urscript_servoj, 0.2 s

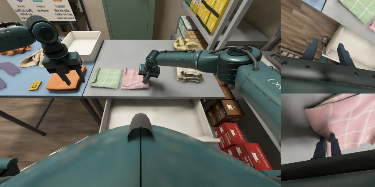R joints 81 9 -110 59 79 -49 -117, 615 -35 837, 34 13 -93, 6 99 15, 13. L joints 96 59 -98 106 92 -86 -118, 445 279 991, 0 0 -100, 26 -97 0, 50. Torso joints 428. Base. Head 0 53. Camera 103 0 1348, 61 0 -79, 0 -100 0
servoj([1.4076, 0.1645, -1.9161, 1.0275, 1.3843, -0.8624, -2.0446]) # right
rq_move(225) # right
servoj([1.6706, 1.0271, -1.7121, 1.8479, 1.6075, -1.5044, -2.0656]) # left
rq_move(138) # left
set_torso([0.428])
set_base([0.000, 0.000, 0.0000])
set_head([0.0003, 0.9187])

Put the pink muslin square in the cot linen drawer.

servoj([1.4022, 0.1614, -1.9176, 1.0205, 1.3831, -0.8588, -2.0463]) # right
rq_move(239) # right
servoj([1.6703, 1.0258, -1.7122, 1.8453, 1.6080, -1.5044, -2.0670]) # left
set_base([0.000, 0.000, -0.0001])
